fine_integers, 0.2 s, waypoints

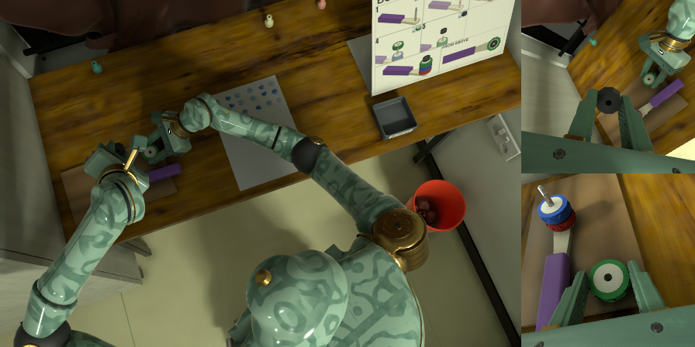R 669 35 31, 22 76 -61, 96 -29 -1, 45. L 582 95 337, 68 -21 -70, -73 -28 -63, 25. Base. Camera 167 58 1223, 22 -17 -96, -63 -78 0
66950,3529,3107,-19508,-14422,-9489,4475,58166,9480,33711,-20624,16696,-10334,2499,0,0,0

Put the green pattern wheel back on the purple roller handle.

66089,5421,5638,-19519,-14442,-9483,3361,58143,9484,33734,-20619,16695,-10336,1404,7,-8,1
